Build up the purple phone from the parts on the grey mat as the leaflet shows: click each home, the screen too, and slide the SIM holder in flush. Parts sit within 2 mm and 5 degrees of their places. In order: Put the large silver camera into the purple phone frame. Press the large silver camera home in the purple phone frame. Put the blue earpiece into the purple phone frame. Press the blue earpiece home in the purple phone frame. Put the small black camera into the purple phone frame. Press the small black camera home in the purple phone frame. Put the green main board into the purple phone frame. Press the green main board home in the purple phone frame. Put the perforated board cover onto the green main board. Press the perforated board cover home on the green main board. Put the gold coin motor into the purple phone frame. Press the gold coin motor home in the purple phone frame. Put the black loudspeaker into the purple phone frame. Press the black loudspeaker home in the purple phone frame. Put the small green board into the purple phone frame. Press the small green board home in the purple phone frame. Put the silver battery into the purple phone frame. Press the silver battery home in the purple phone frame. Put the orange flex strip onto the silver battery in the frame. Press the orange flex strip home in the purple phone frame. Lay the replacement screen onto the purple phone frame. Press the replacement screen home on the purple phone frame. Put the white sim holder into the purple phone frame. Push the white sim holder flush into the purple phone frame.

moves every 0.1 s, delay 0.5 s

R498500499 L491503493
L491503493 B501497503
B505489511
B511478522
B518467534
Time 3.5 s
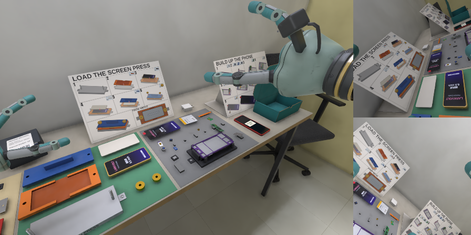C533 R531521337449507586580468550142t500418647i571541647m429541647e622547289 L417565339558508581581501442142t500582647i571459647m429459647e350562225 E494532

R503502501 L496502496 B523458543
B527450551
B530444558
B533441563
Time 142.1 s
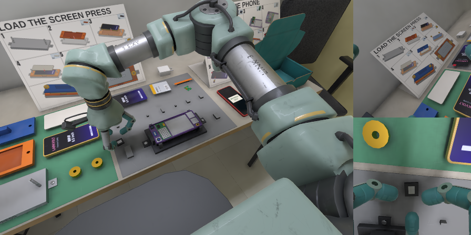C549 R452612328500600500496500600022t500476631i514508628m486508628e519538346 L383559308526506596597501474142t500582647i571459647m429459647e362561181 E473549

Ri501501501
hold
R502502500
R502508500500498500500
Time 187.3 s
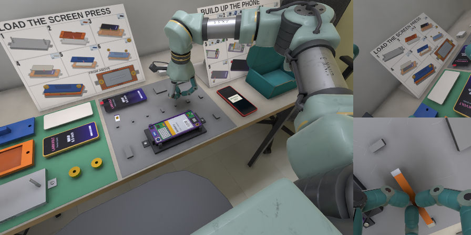C549 R502609369500600501555499583010t500487632i511507632m489506632e569540347 L383559308526506596597501474142t500582647i571459647m429459647e362561181 E473549

R499501481
hold
hold
hold
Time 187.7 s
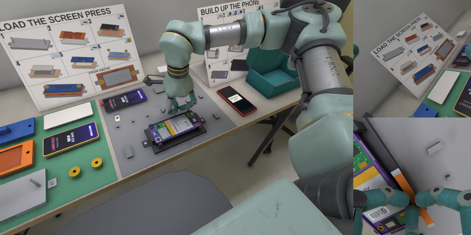C549 R500608350500600501556499583010t500487632i511507632m489506632e569539347 L383559308526506596597501474142t500582647i571459647m429459647e362561181 E473549

hold
R500502499
R499504499499499500500
R499507499
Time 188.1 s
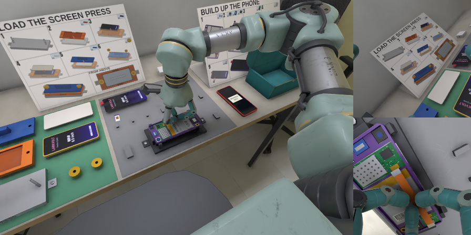C549 R499608344500600501556499583010t500487632i511507632m489506632e569540347 L383559308526506596597501474142t500582647i571459647m429459647e362561181 E473549

R499507499
hold
hold
hold
hold
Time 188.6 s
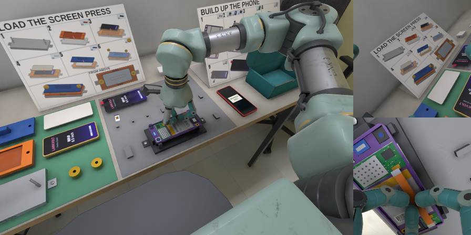C549 R499609344500600500555500583010t500487632i511507632m489506632e568541347 L383559308526506596597501474142t500582647i571459647m429459647e362561181 E473549

Rt500499500i501500500m500501500
Rt500496500i503502500m497503500
Rt500494501i506503501m494504501
Rt500494501i506503501
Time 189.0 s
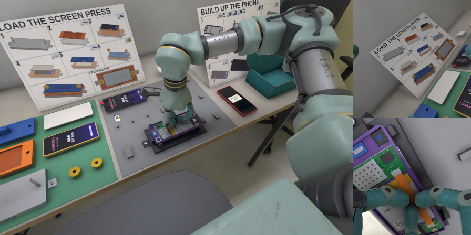C549 R498611344500600499555500584009t500487632i511506632m489506632e568541348 L383559308526506596597501474142t500582647i571459647m429459647e362561181 E473549

Rt500497500i505503501
Ri505503501
Ri504502502
Ri503502502
hold
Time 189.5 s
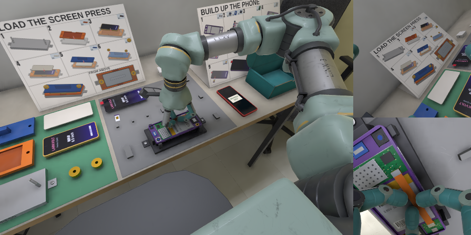C549 R498611344500600499555500584017t500483633i513508631m485508632e568541348 L383559308526506596597501474142t500582647i571459647m429459647e362561181 E473549

hold
R500494500
R499488500500500501500
R494480501500500503500
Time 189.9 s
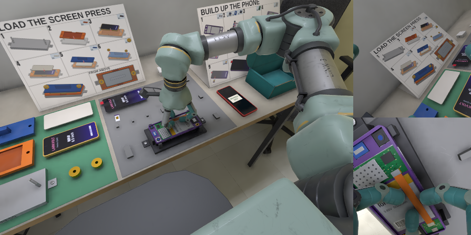C549 R498611344500600500555500584023t500481632i517510632m483510633e568541348 L383559308526506596597501474142t500582647i571459647m429459647e362561181 E473549

R491476501501500507500i499499500
R488477502501500512500i498499499
R488480502501500516500
R489485503501500518500
R491489502501500519500
R492494502501500518500
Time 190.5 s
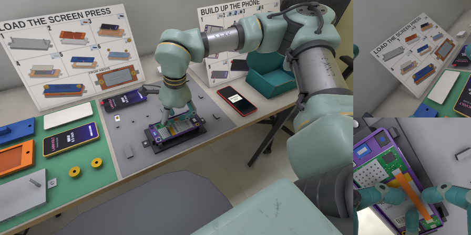C549 R497607344499600500555501584025t500481632i519511633m483510633e568539347 L383559308526506596597501474142t500582647i571459647m429459647e362561181 E473549

R494496501500500515500
R496498501500500510500
hold
hold
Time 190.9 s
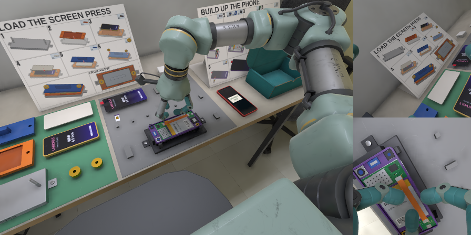C549 R492601345482598501554509584023t500481632i517510633m483510633e574541346 L383559308526506596597501474142t500582647i571459647m429459647e362561181 E473549

hold
R501499499
hold
R501500499t500491500i507504500m493504500
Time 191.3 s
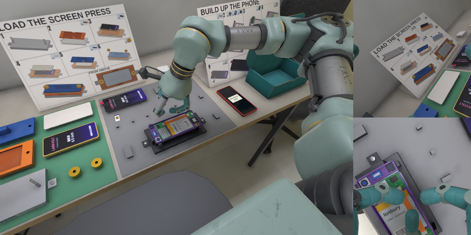C549 R490600346467594501552517584023t500481632i517510633m483510633e580545344 L383559308526506596597501474142t500582647i571459647m429459647e362561181 E473549

R501501499t500485503i514508505m485509505
R501502499t500482510i518510513m482511513
R501502499t500482513i514508512m485509512
Rt500488510i510506508m490505508
Rm496502503
hold
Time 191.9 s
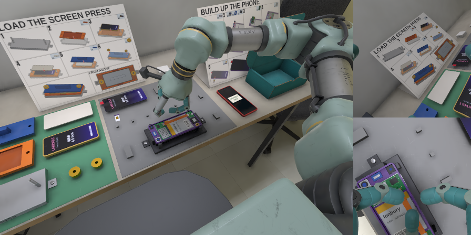C549 R489600346466594501552517584031t500476633i520512633m480511633e580545344 L383559308526506596597501474142t500582647i571459647m429459647e362561181 E473549

hold
hold
hold
R500500500
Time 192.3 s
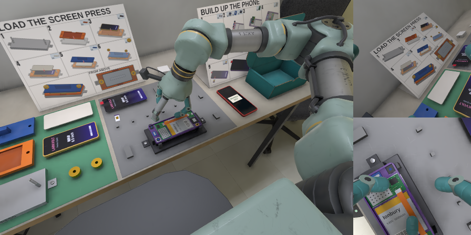C549 R490601346466594501552517584072t500456646i538522646m462522646e580546344 L383559308526506596597501474142t500582647i571459647m429459647e362561181 E473549

R500501500
R499503500
R500504499
R500505499
R501505499
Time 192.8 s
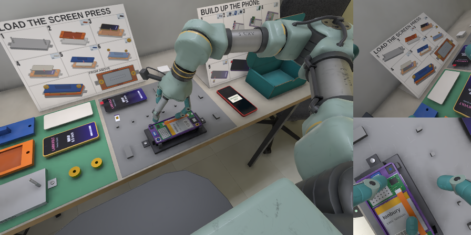C549 R490601346466594501552517584074t500455647i539523646m461522647e580546344 L383559308526506596597501474142t500582647i571459647m429459647e362561181 E473549

R501505500
R501506500
R501507500
R500509500
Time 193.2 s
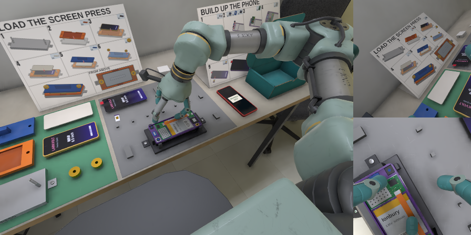C549 R489603346466594501552517584074t500455647i539523646m461522647e579547344 L383559308526506596597501474142t500582647i571459647m429459647e362561181 E473549

R500510500500500501500m497502501
hold
R499508499m496503502
Rm495504503
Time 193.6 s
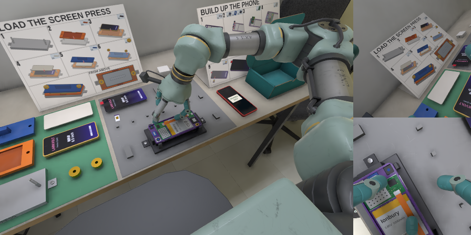C549 R489604346467594502552517584073t500455647i539523646m463521646e579547344 L383559308526506596597501474142t500582647i571459647m429459647e362561181 E473549

Rm494505504
hold
Rm493505504
R498502501500501502500t500492500i507504500m485510504
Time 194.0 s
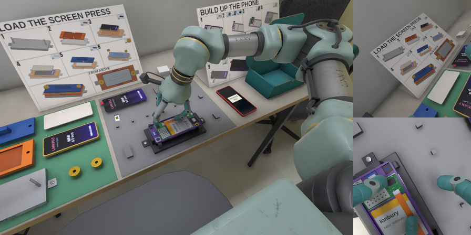C549 R489605346467594502552516584072t500455647i539523646m464520644e579548345 L383559308526506596597501474142t500582647i571459647m429459647e362562181 E473549

R496493502499502502500t500484500i514508500m475516502
R488489509497508500500t500480500i518510500m466521499
R477492519494516497500m465522496
R465498529492524494500i507504500m470519494
R456503535491529492500m482512494
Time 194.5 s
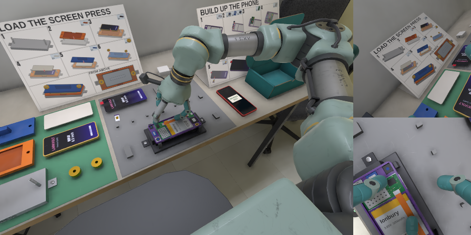C549 R489605346468595502552516584072t500455647i539523646m464521645e578547345 L382559308526506596597501474142t500582647i571459647m429459647e362562182 E473549

R450506538492532491500m501500499
R448507539493534490500m514491503
R448508539494535489500m517489504
R449508539494535489500
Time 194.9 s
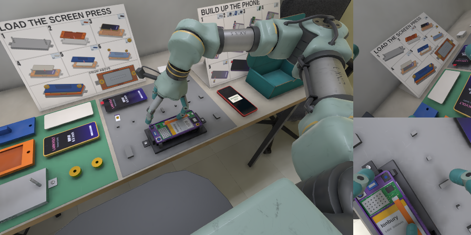C549 R485602350470595501561518577122t500435647i556532647m434538646e571545347 L383559308526506596597501474142t500582647i571459647m429459647e362561181 E473549

R451508538496534490500m506496501
R454508536497531491500
R461508531499527492500
R468506526500522493500
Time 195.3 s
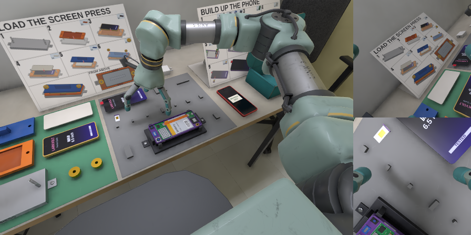C549 R469604362481598500586517549124t500433647i558533647m434539645e547545351 L383559308525506597597501474142t500582647i571459647m429459647e362561180 E473549

R478503518500516495500
R488500510
R496499503501504499500
R500499500
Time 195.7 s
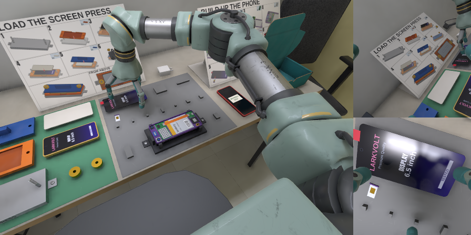C549 R454608374493600499599507514118t500434647i558533647m442533647e520545347 L383559307525506597597501474142t500582647i571459647m429459647e362561180 E473549

hold
hold
R502504499500501500500
R504510499500502499500
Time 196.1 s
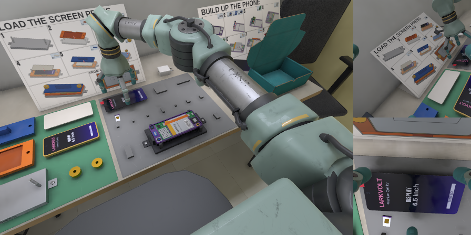C549 R447609380498600499600502496117t500434647i558533647m442533647e507546342 L383559307526506597597501474142t500582647i571459647m429459647e363561180 E473549

R505515499
R505517499500502499500
R504515499
R503511499
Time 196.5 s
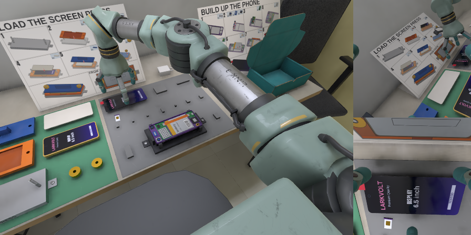C549 R446609380498600500600502496117t500434647i558533647m442533647e507546342 L383559307526506596597501474142t500582647i571459647m429459647e363561180 E473549

R502506499
hold
R502500499
hold
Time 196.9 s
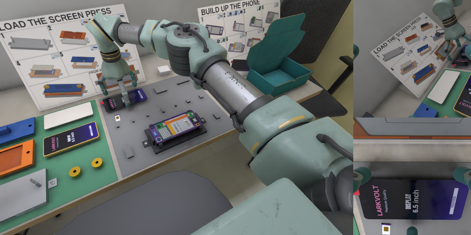C549 R447614380500600500600500494117t500434647i558533647m442533647e507549342 L383559307526506596597501474142t500582647i571459647m429459647e363561180 E473549

hold
hold
Rt500502500i497498500m504498500
Rt500510500i490494500m511494500
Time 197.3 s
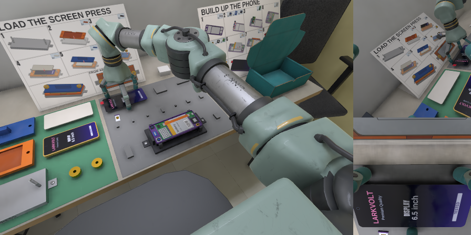C549 R447617381500600500600500493117t500434647i558533647m442533647e507551342 L383559307526506596597501474142t500582647i571459647m429459647e363561181 E473549

Rt500510500m511494500
Rt500509500i489494500m511494500
Rt500497500i495498500m501500500
Rt500493500i495498500
Rt500493500i495498500
hold
Rt500506500m505497501
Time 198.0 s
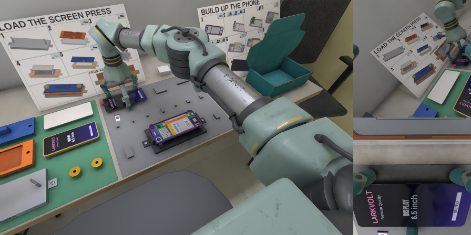C549 R447616381500600500600500493102t500442647i552529646m449529646e507550342 L383559307526506596597501474142t500582647i571459647m429459647e362561181 E473549

Rt500511500i491495500m510494500
Rt500513500i488494500m513493500
Rm512493500
Rt500507500m513492500
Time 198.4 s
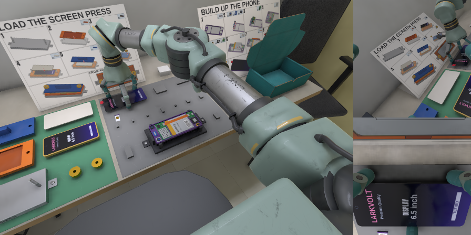C549 R447617381500600500600500493105t500435647i550528646m449530646e507550342 L383559307526506596597501474142t500582647i571459647m429459647e363561181 E473549

Ri490497500
hold
hold
hold
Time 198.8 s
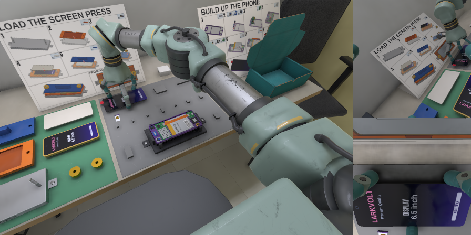C549 R447616381500600500600500493096t500445647i547525646m449529646e507551342 L383559307526506596597501474142t500582647i571459647m429459647e362561181 E473549

R504494497
R507487494
R516481488
R524477482i492501500m513493500
R536478473
R544480467
R550484462
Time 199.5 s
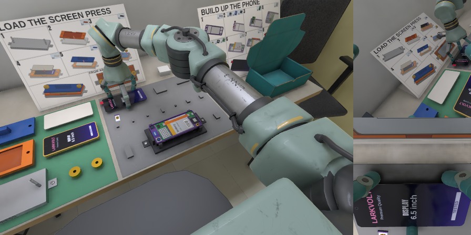C549 R448616380500600500600500493094t500445647i545523646m449529646e508550343 L383559307526506596597501474142t500582647i571459647m429459647e363561180 E473549

R554487459
R556490458i491502500m513491500
R556492457
R556494457
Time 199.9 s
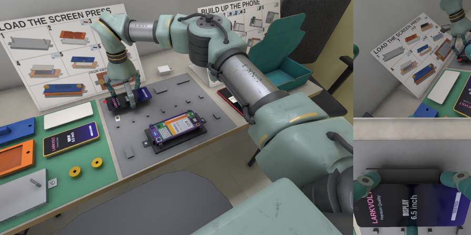C549 R457609373500600500600500493094t500446647i545523647m449530646e523544348 L383559307526506596597501474142t500582647i571459647m429459647e363561180 E473549

R554496458i493498500m514493500e552504498
R550498462
R544500467
R535502474
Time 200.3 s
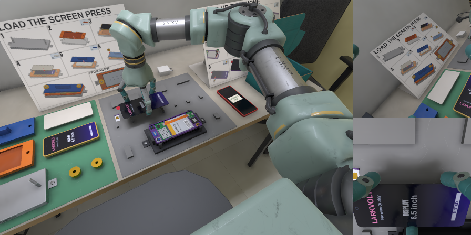C549 R474606360499600501600501493094t500446647i545524647m448529646e544541350 L383559307526506596597501474142t500582647i571459647m429459647e362561180 E473549

R526503480
R516502487
hold
hold
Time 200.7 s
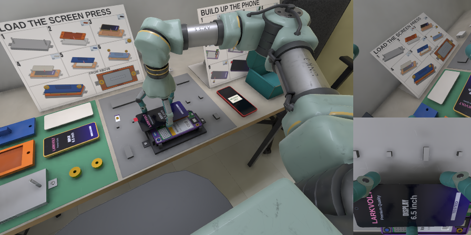C549 R490606347499600501600501493093t500446647i545523647m449530647e560543349 L383560308526506596597501474142t500582647i571459647m429459647e362561181 E473549

hold
hold
R502500500500499500500
R502501500500498500500
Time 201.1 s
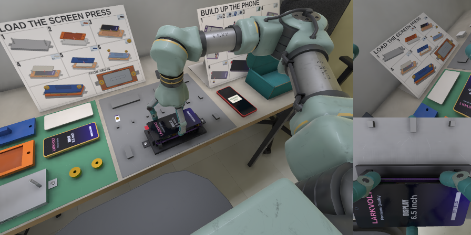C549 R496607342500600500600501493093t500446647i545523647m449530647e566544348 L383560308526506596597501474142t500582647i571459647m429459647e362562181 E473549

R502503500
R502504500500498500500i492500500m513491500
R502505500
R501505500
hold
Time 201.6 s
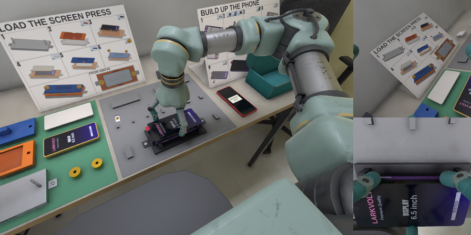C549 R496607342500600500600500494093t500446647i545522647m449530647e567544348 L383560308526506596597501474142t500582647i571459647m429459647e362562181 E473549

hold
hold
Rt500503500i494500499m510494500
Rt500501500i498500500m503498500
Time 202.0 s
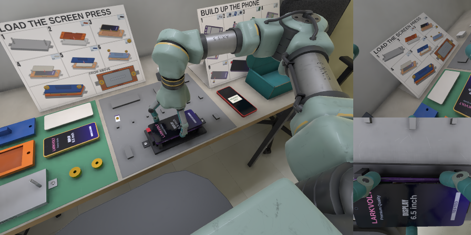C549 R497609342500600500600500496093t500446647i545522647m448529647e567545348 L383560308526506596597501474142t500582647i571459647m429459647e362561181 E473549

Rt500499500i501500500m499500500
Rt500498500i502501500m498501500
Rt500497500i503502500m498502500
Rt500496500i503502500m498502500
Rm498501500
Rm500499500
R501498499t500499500m503498500
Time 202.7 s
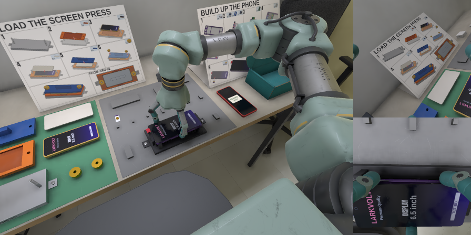C549 R497609342500600500600500495096t500445647i545522647m447529646e567545348 L383560308526506596597501474142t500582647i571459647m429459647e362561181 E473549

R501494500
R501488500501500500500
R499482503504500502500
R498478505507500504500i504504500
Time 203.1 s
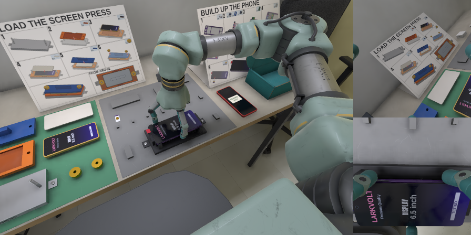C549 R497609342500600500600500496102t500441647i548524647m445531646e567545348 L383560308526506596597501474142t500582647i571459647m429459647e362561181 E473549

R497481506511500506500i504505500
R497485506514500507500i503504500
R498491505516500508500
R498494505516500509500i500501500m501501500
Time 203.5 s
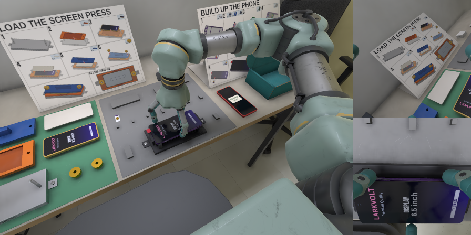C549 R496607342500600501600500496100t500440647i548524647m447529646e567543348 L383560308526506596597501474142t500582647i571459647m429459647e362561181 E473549

R499497504515500508500
R499498503513500507500
hold
hold
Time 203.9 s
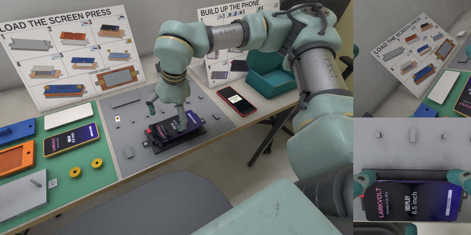C549 R495602345493599515600508496104t500440647i552529647m448529646e569541347 L383560308526506596597501474142t500582647i571459647m429459647e362561181 E473549

hold
hold
Rt500504500i497499500m504497500
Rt500512500i490495500m511494500
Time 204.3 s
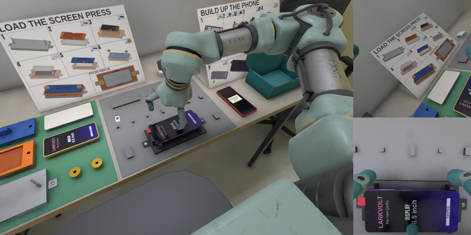C549 R494601347485594529599516498104t500440647i552529647m448530646e571541347 L383560308526506596597501474142t500582647i571459647m429459647e362562181 E473549

Rm511494500
Rt500508500i490495500m509495500
Rt500504500i496498500
Rt500503500i497498500
Rt500503500i495497499m504497500
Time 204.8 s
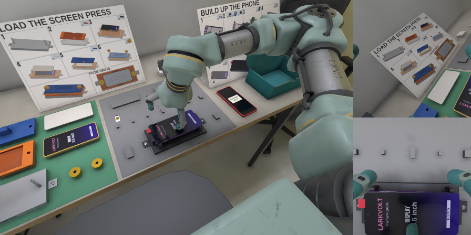C549 R494601347485594530599517498095t500445647i549528647m452528646e571541347 L383560308526506596597501474142t500582647i571459647m429459647e362562181 E473549

Rt500510498i485491497m514492497
Rt500501500i500500499m499500500
Ri504502500m496502500
R501500500m493504501
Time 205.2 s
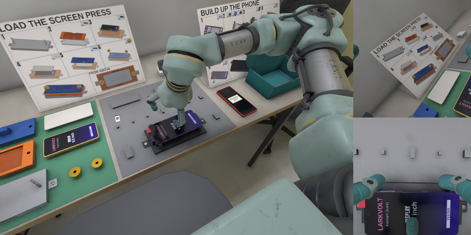C549 R494601347485594530599517498077t500453647i540523647m461523646e571541347 L383560308526506596597501474142t500582647i571459647m429459647e362562181 E473549

hold
hold
R501500499
hold
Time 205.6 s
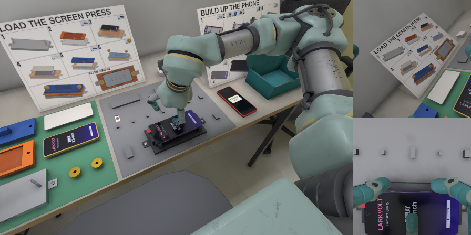C549 R494601347485594530599517498068t500457646i535521646m464521646e571541347 L383560308526506596597501474142t500582647i571459647m429459647e362562181 E473549

R501501498
R501503498
R501505499
R501506499
R501506499
R501506499
